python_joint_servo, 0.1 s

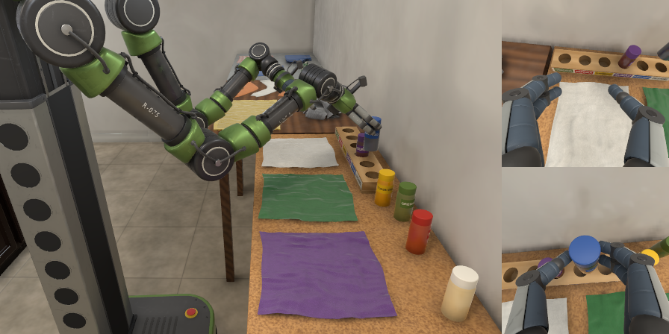R joints -31 34 83 13 -58 104, 741 127 994, 76 -6 -64, -7 -100 1, 35, tips 0 -27 145, 12 25 146, -12 26 146. L joints 33 14 113 63 -103 64, 607 371 992, 77 -5 -64, -6 -100 0, 69, tips 0 43 146, 12 -43 146, -12 -43 146. Torso joints 570. Base. Camera 378 -862 1369, 1 89 -45, 100 -3 -2
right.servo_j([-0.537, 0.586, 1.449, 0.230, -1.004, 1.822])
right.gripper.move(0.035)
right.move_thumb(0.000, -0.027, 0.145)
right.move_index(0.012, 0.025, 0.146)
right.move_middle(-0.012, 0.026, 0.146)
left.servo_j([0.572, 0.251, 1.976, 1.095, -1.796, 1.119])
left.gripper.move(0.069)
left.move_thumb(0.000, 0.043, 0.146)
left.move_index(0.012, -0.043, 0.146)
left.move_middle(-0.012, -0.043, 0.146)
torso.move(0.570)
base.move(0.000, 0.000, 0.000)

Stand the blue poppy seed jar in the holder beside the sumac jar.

right.servo_j([-0.561, 0.596, 1.347, 0.225, -0.907, 1.817])
right.gripper.move(0.020)
right.move_thumb(0.000, -0.014, 0.141)
right.move_index(0.012, 0.015, 0.143)
right.move_middle(-0.012, 0.017, 0.144)
left.gripper.move(0.070)
left.move_thumb(0.000, 0.044, 0.146)
left.move_index(0.012, -0.043, 0.147)
left.move_middle(-0.012, -0.043, 0.147)
